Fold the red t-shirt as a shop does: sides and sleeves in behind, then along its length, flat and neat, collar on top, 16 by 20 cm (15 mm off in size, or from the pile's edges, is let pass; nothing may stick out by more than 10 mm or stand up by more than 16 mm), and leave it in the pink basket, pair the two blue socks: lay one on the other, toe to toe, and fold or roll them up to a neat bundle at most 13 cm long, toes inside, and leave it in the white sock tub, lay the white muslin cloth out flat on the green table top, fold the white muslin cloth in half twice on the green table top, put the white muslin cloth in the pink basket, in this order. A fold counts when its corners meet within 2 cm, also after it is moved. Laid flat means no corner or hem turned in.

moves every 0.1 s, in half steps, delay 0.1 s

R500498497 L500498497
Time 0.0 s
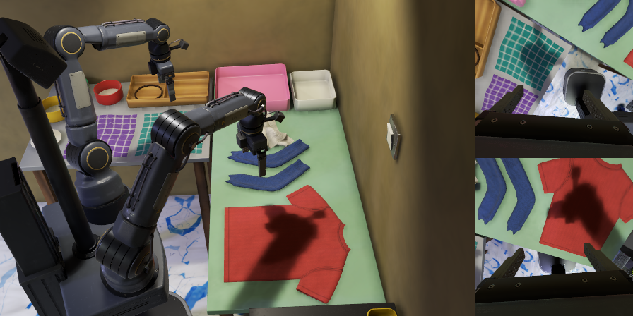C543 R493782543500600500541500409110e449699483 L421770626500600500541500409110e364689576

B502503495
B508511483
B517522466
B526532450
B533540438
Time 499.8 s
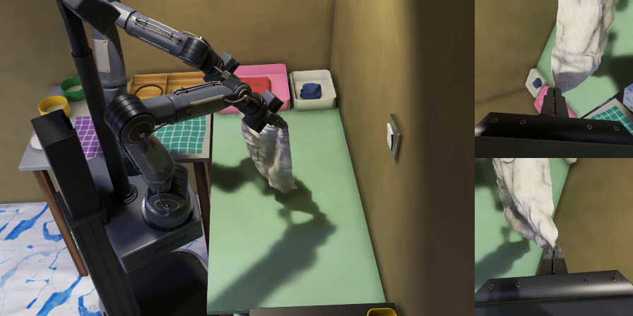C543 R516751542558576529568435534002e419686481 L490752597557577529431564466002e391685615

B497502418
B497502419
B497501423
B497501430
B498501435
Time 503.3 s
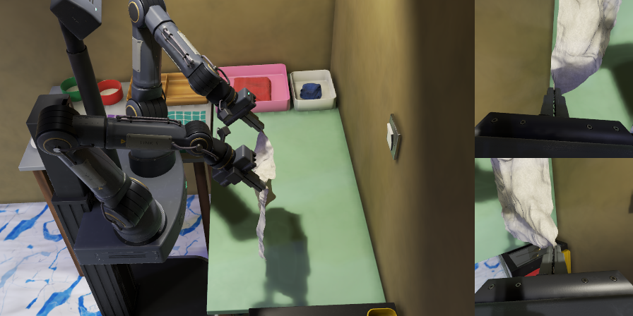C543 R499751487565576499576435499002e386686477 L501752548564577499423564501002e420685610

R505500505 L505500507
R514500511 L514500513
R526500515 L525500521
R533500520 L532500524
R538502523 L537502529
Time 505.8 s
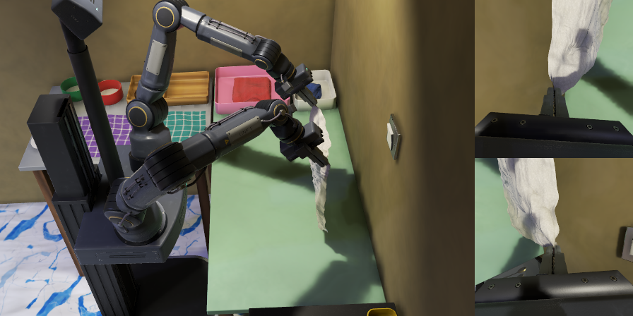C543 R542755511562579500579438499002e447702460 L543755579562579499421562501002e437689611

hold
hold
hold
hold
hold
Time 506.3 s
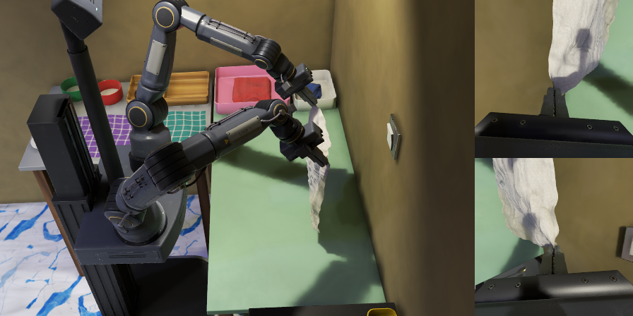C543 R542755511562579500579438499002e447702460 L543755579562579499421562501002e437689611

hold
hold
hold
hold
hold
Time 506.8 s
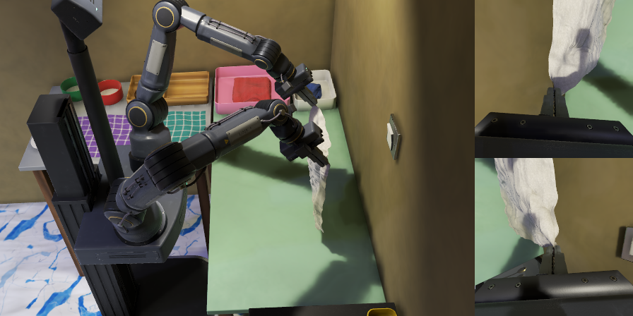C543 R542755511562579500579438499002e447702460 L543755579562579499421562501002e437689611

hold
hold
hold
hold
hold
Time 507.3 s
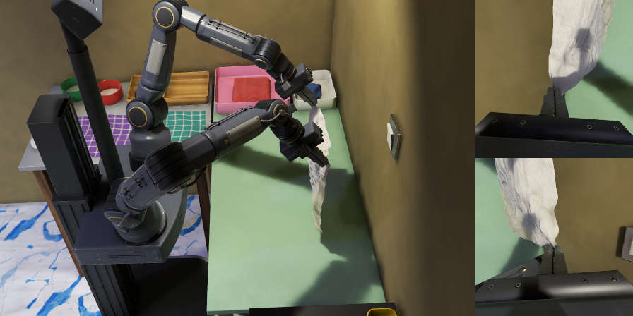C543 R542755511562579500579438499002e447702460 L543755579562579499421562501002e437689611

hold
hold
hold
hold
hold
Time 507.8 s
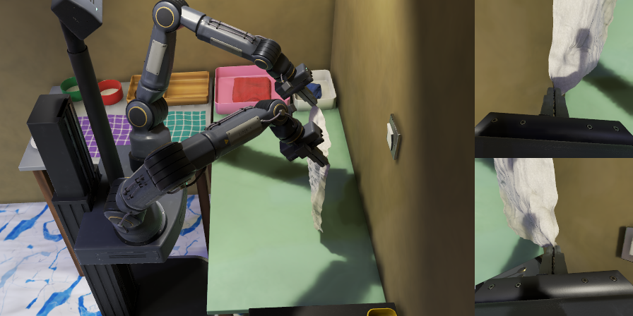C543 R542755511562579500579438499002e447702460 L543755579562579499421562501002e437689611

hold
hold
R501508496 L502508502
R503518492500500502500 L505520505500500502500
R502530490 L503532509
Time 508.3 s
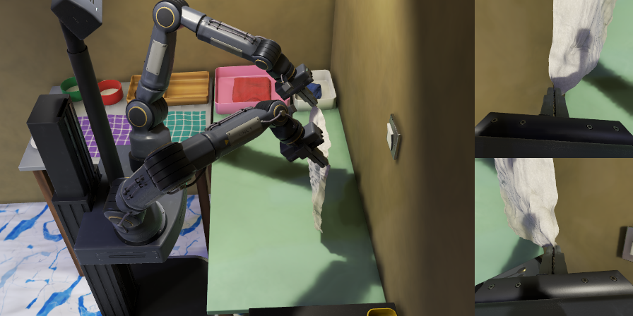C543 R543757510562579500579438499002e448702459 L543757579562579499421562501002e438690610

R495536493 L494536509
R479538494500500502500 L479538506502500502500
R464538496 L465538504
R458538496499500504500 L457538500499500504500
R458536498499500504500 L457538502499500504500
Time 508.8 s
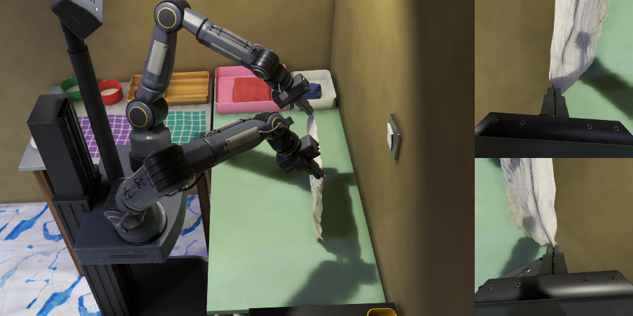C543 R537767509560580499580440499002e446702458 L538767581560580499420560501002e437689611

R459534501499500504500 L457536502
R455536500499500504500 L455534500501500504500
R455534500501500504500 L456534498
R455534500501500504500e491498492 L457536500499500504500
R457536502499500504500 L455536500499500504500
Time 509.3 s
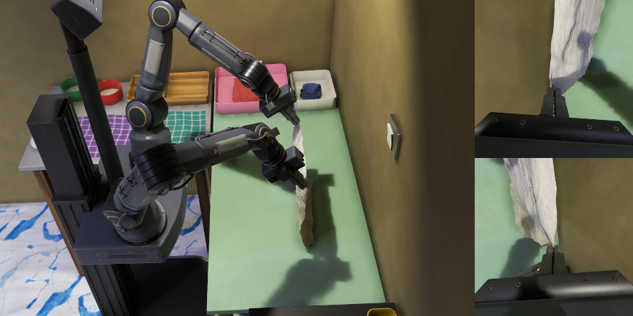C543 R527776509557582499582443499002e442700457 L527777581557582499418557501002e433688611

R457534502499500504500 L457534500501500504500
R457534500499500504500 L457534502501500504500
R457536500501500504500 L457536500499500504500
R457536500501500504500 L457536500499500504500
R457536500501500504500 L457536500501500504500
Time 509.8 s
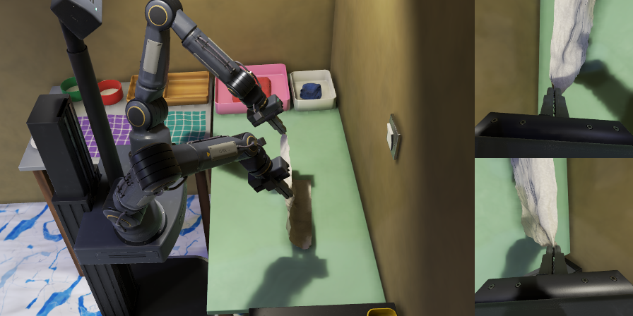C543 R516786509554584499584446499002e440699457 L517786581554584500416554501002e431687610

R457536500499500504500 L457536500501500504500
R459536501499500504500 L459538501499500506500
R459538501499500506500 L459538501499500506500
R459538501501500506500 L459538501501500506500
R459538501501500506500 L459538501501500506500
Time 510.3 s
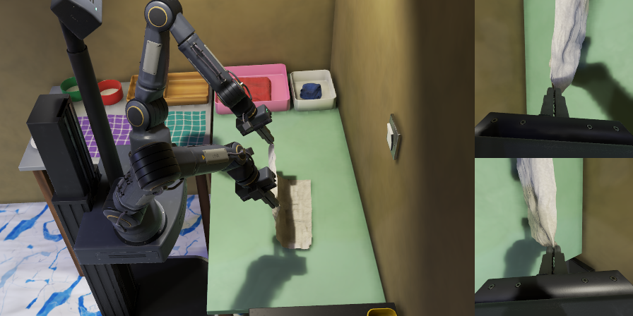C543 R506796509551586499586449499002e440699457 L507796581550586500414550501002e432687608

R461538501501500506500 L459538501
R461540501499500506500 L459540501499500504500
R462540499499500506500e519514495 L460540499501500506500
R462538499e521516494 L463540501501500506500
R461540501501500504500 L461540501501500506500
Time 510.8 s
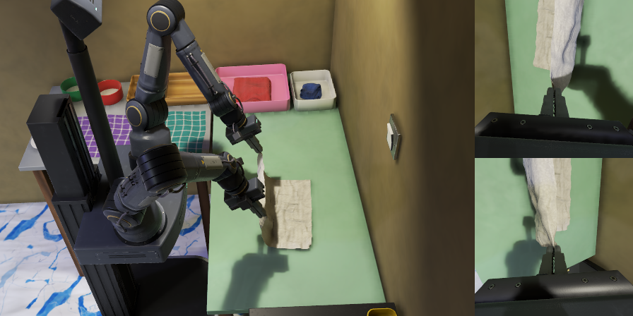C543 R496806509547589499589453500002e445702457 L497806581546589500411546501002e435687602

R461540501501500506500 L461540501499500506500e520506467
R461540501501500508500 L461542501499500508500
R464540500499500508500 L464542500501500508500
R465542500499500508500 L465542502501500506500
R463544501501500508500 L463544501501500508500
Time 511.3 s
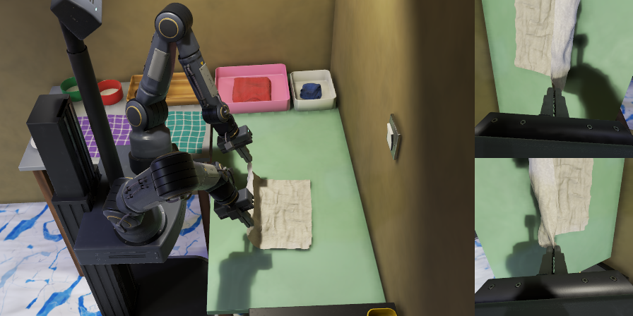C543 R487817509541591499591459500002e452707457 L488817581541591500409541501002e442690598

R463542501501500508500 L463544501499500508500
R464542500501500506500 L465542500499500508500
R465542502499500506500 L465542502499500506500
R465544500499500508500 L465544500501500506500
R467544500501500508500 L467544500501500506500
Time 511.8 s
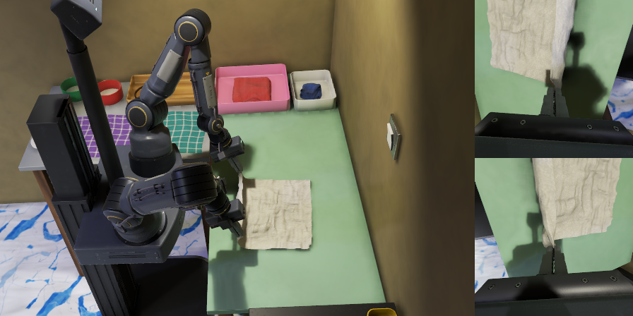C543 R479828509535594499594465500002e462716457 L479828581535594500406535501002e456698602

R467544500501500506500 L467544500501500508500e555542500
R465544500501500506500 L465544502499500508500e553546501
R465538500499500506500 L465538502499500506500e547542500
R465532500499500508500 L465530500499500506500e536538502
R469522503499500506500 L469522501501500506500e526530501
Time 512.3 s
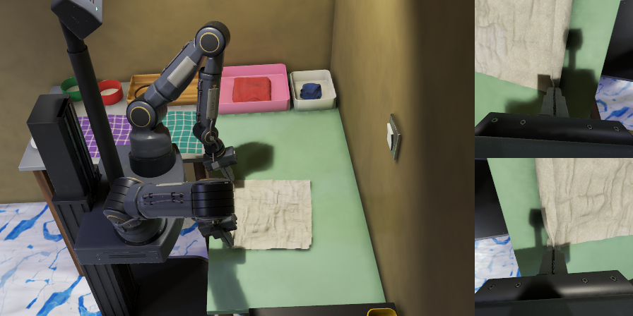C543 R470839509529596499596471500002e471728457 L471839581529596500404529500002e468709603

R475516502501500504500 L476516500e520522502
L486508499e510514500
R494502499 L494502501500500502500e502504500
Le500498500
hold
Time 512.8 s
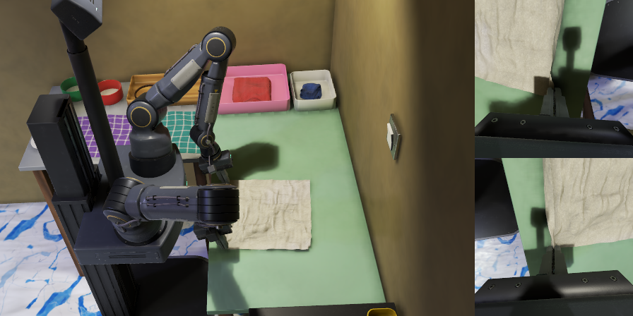C543 R467841509527596500596473500002e472731456 L468841581527596500404527500002e471712603

hold
R498502502499502504500 L498502502502500502500
R495506503499502508512 L495506503501500508512
R495506503498500510500 L495506503500502510500
R494504501500500512522 L496504501500500510522
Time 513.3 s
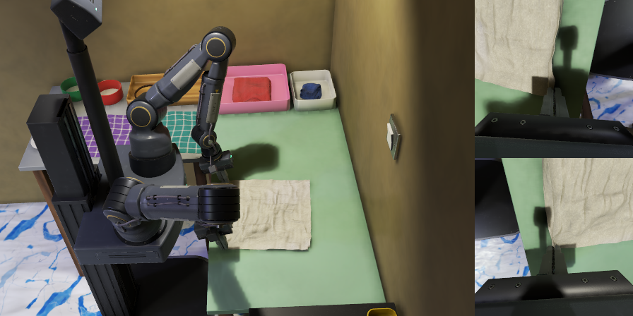C543 R467842510523597499597477499002e473731457 L468842582523597500403523501006e470711602

R492500499499500514500 L489502502502500513500
R488500500501500516515 L486500501501500516508
R484500501501500516500 L486500499499500516500
R486502499499500514500 L486500499499500516500
R486502499499500514500 L486502499499500514500
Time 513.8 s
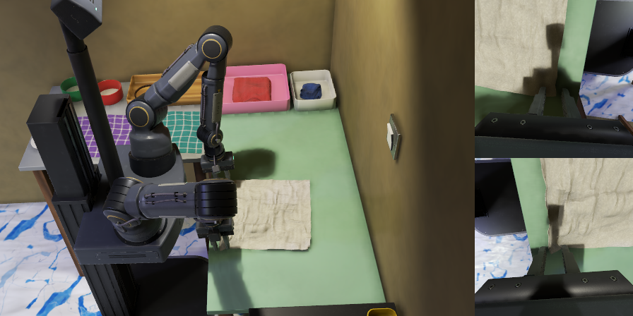C543 R464842510510600499600490499028e471727458 L465842582509600500400509501028e467708595

R484500501500500512500 L484502499500500510500
R482500501501500508500 L482502501501500508500
R482500501501500506500 L481500503501500506500
R486500501 L487500502499500504500
R494500501500500502500 L492500501500500502500
